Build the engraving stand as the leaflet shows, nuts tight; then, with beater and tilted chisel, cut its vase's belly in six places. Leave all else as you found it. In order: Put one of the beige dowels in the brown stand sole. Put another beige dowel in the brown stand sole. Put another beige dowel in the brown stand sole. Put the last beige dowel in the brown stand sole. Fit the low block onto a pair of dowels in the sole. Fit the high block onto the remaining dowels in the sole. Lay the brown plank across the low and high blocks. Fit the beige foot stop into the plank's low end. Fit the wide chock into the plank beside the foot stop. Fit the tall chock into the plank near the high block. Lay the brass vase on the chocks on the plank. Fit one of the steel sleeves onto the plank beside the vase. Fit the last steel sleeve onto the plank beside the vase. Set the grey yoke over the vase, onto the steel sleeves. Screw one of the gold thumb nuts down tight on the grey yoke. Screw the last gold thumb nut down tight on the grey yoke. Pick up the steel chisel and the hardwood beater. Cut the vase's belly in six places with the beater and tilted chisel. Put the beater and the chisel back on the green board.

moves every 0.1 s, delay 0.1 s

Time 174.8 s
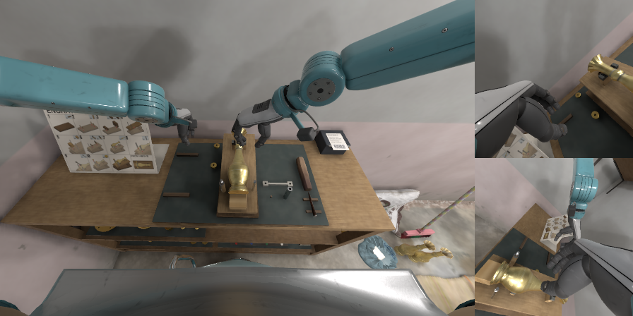C551 R511582331499600508410496543027t515526625i524568626m506568625e590500287 L456597349500600500496500400032t515477624i524430626m506430625e394521295 E500552

R544500526497532501500e528512489
R544500525497532501500e529521492
R541500523497529500500e526523494
R536500521497525500500e521522495
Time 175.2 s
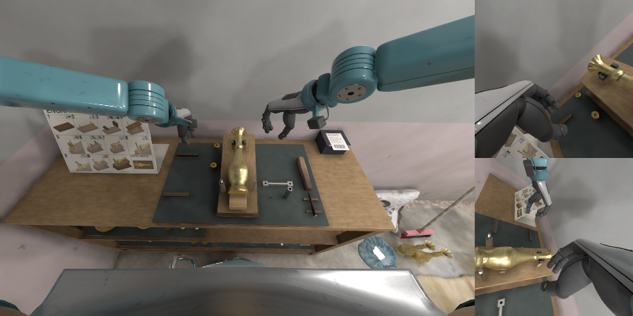C551 R530582341500600503439497579027t515526625i524568626m506568625e602507283 L456597349500600500496500400032t515477624i524430626m506430625e393521295 E500552

R526500516498519500500e514517497
R517500510499513500500e509514499 L501500499
R509500505500507500500e505507499 L510500497500503500500
Re502504500 L522500494500507500500
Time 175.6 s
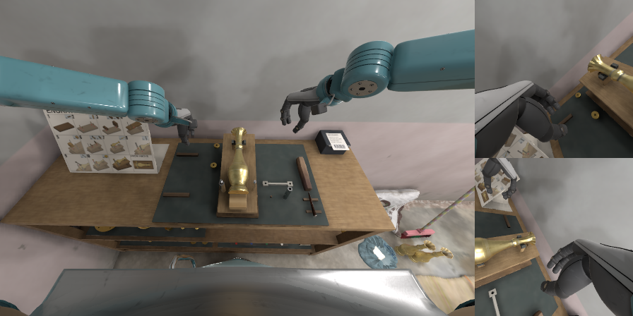C551 R541582346500600500460500592027t515526625i524568626m506568625e607513282 L457597349500600500496500400032t515477624i524430626m506430625e394521296 E500552

L536500490500512500500
R500500500 L546500487500515500500
L551500485500517500500e529497515
L553500485500517500500e533497515
